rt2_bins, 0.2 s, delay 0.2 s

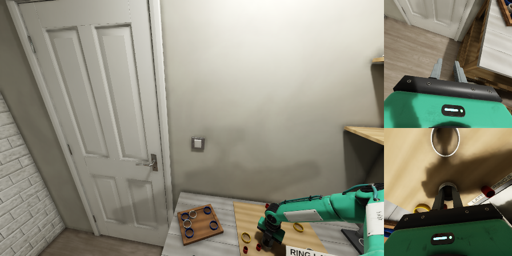R 395 -590 786, -1 0 -100, -94 -35 1, 20. L 434 189 863, 63 -27 -73, -40 -91 -1, 30. Base. Camera 138 -39 1604, 85 -38 -35, -41 -91 0

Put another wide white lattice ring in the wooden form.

0 131 132 148 128 128 128 198 128 128 128 128 128 128 186 128 128 128
